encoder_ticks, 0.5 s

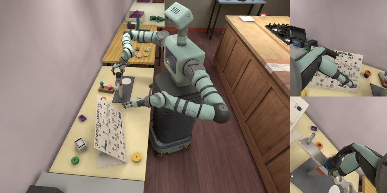R joints 79 56 -69 124 92 -119 141, 461 -144 1028, -1 0 -100, 95 -32 -1, 47, tips 13 9 105, 18 69 106, 3 69 106. L joints 5 88 -3 131 72 -33 102, 443 253 1101, 24 -78 -57, -96 -29 -1, 81, tips 13 10 103, 18 -89 104, 3 -89 105. Torso joints 289. Base. Camera 540 883 1762, -20 -68 -70, -96 29 -1
2942,2686,1264,3456,3095,697,3647,47,13,9,105,18,69,106,3,69,106,2110,3051,2016,3541,2865,1667,3208,81,13,10,103,18,-89,104,3,-89,105,289,0,0,2048

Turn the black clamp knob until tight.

2733,2798,1483,3411,3089,1218,2534,47,13,9,105,18,69,106,3,69,106,2112,3050,2013,3540,2865,1667,3206,81,13,10,103,18,-89,104,3,-89,105,290,0,0,2048
